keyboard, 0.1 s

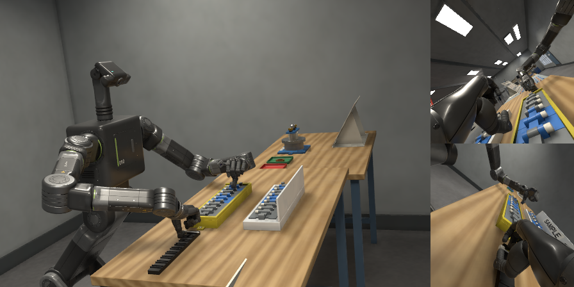R -156 569 1536, 10 96 26, 35 -27 90, 8, tips 19 31 106, 18 64 107, 6 43 74, -10 40 66, -21 39 59. L 6 477 1781, -22 57 -79, 15 82 55, 22, tips 17 -22 107, 17 -73 108, 7 -44 74, -10 -40 66, -21 -39 59. Base. Camera 580, -2 18 98, 99 11 0

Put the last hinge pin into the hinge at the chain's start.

R> x2 thumb -1 2 1 index 0 -2 1 L> d1 x1
